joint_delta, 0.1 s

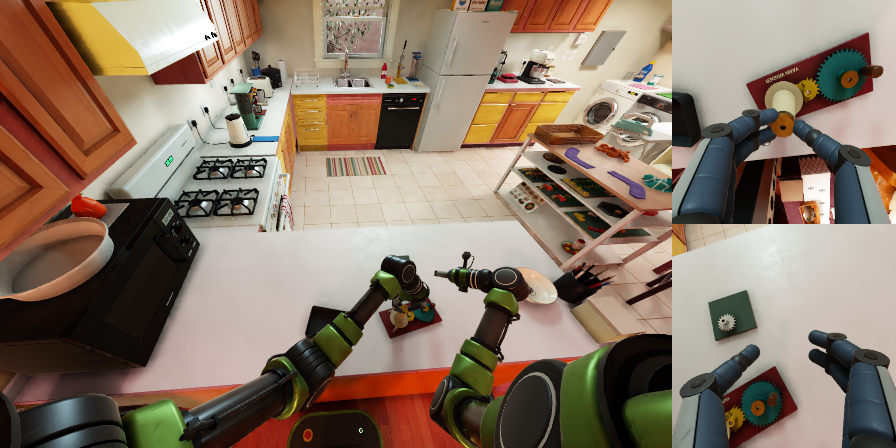R joints 42 7 102 53 -98 61, 547 -449 1070, 56 -10 -82, -21 -98 -2, 54, tips 0 -36 146, 12 35 147, -12 35 147. L joints -49 30 71 32 -78 125, 447 -262 1040, 0 1 -100, -24 -97 -1, 15, tips 0 17 144, 12 -14 145, -12 -15 145. Torso joints 800. Base. Camera 130 6 1808, 69 -5 -72, -6 -100 1

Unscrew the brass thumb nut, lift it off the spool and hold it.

R500499501500500500501t500500500i500500500m500500500 L469457569313619839485t500486494i500509497m500510496 B500500500
